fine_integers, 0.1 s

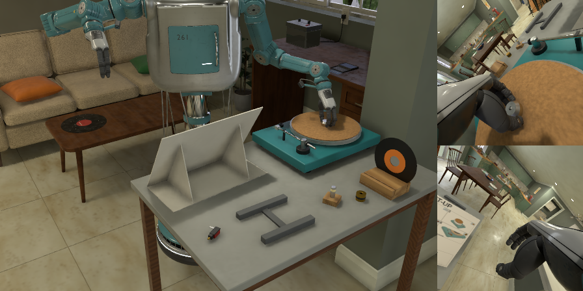R 437 -294 430, 17 4 -98, 95 25 18, 44, tips 15 17 124, 21 77 125, 4 77 125. L 184 545 100, 0 3 -100, -96 -27 0, 34, tips 16 -21 124, 22 -69 125, 4 -71 125. Base. Camera 1860 20 904, -88 4 -47, 5 100 -1
43724,-29360,43018,18499,23952,2119,4428,1530,1740,12402,2114,7665,12538,427,7672,12513,18398,54492,9962,-24845,18925,302,3401,1553,-2104,12416,2205,-6946,12509,383,-7065,12548,0,0,0

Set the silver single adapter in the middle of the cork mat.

43731,-29342,43025,18498,23951,2116,4428,1536,1730,12402,2116,7701,12535,427,7663,12516,18381,54498,9865,-24853,18926,314,4831,1553,-1350,12415,2155,-7894,12509,383,-7716,12547,-3,8,-2
